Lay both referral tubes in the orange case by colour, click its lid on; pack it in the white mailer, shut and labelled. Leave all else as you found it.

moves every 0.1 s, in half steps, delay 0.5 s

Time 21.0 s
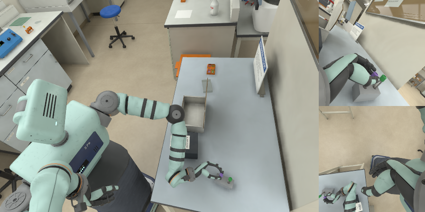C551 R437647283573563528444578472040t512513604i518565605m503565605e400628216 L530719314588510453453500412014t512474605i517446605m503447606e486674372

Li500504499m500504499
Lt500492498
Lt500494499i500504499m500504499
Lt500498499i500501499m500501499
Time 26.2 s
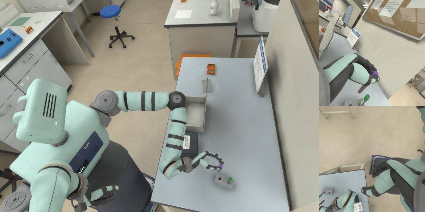C551 R437648283573563528444578472040t512513604i518565605m503565605e400628216 L527693316588511453453500412011t512472605i518448606m503448605e489661380

B479552451
B480552451
B481548455
B484539462
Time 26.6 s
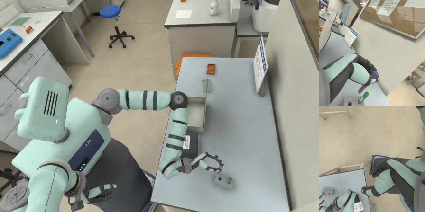C551 R434648286574562525443578475040t512513604i518565605m503565605e396627221 L527693314585511449448501415011t512472605i518448606m503448605e491662382

B489528473
B494515486
hold
hold
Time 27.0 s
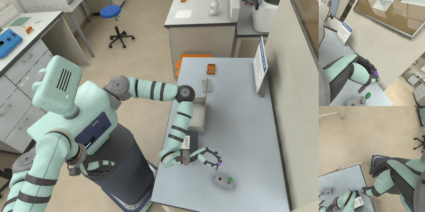C551 R430647304577563513440578483040t512513604i518565605m503565605e383628242 L526692318577510437436500423011t512472605i518448606m503448605e500662387

hold
hold
hold
R500496507
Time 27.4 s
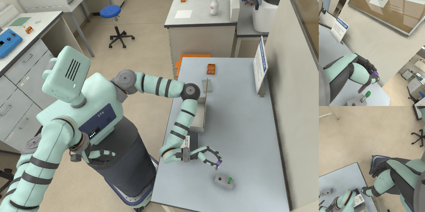C551 R429647311578563508438578487040t512513604i518565605m503565605e375628255 L526693318572511431431500428011t512472605i518448606m503448605e505662389

hold
hold
L497496499
L501496506496494505500
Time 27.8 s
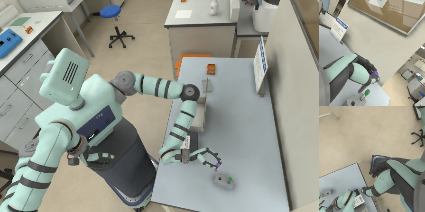C551 R429648309578562508439578488040t512513604i518565605m503565605e376628255 L525693317572511431431500428011t512472605i518448606m503448605e505662389

L506496513493488511500
L510496520490484518500
L514494522485480521500
L514494522484476524500
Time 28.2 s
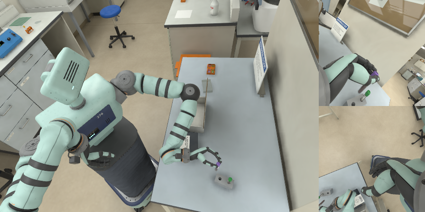C551 R429647310578563508439578488040t512513604i518565605m503565605e376628255 L525693317572511431431500428011t512472605i518448606m503448605e505662390

L514494522486476523500
L514494522485476521500t502487496i499510496e503476498
L515494524485476521500e504450491
L515492524483474522500e503446493
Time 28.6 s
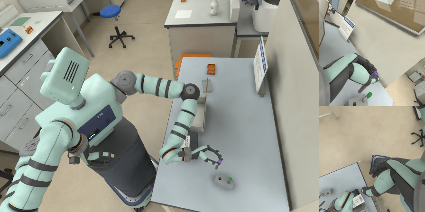C551 R429647310578563508439578488040t512513604i518565605m503565605e376628255 L528693321577514438439489422011t512472605i518448606m503448605e506663391

L515492524483474522500e501452497
L516492526484474519500e501466502
L516494526484474519500
L516494526482472520500
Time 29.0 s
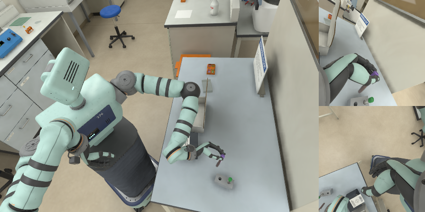C551 R429648310578563508439578488040t512513604i518565605m503565605e376628255 L532693326584522451458470415011t512472605i517449606m503448605e506662392

L516494526484472519500
L516494526483474518500
L516492526483474518500
L514494527483472518500
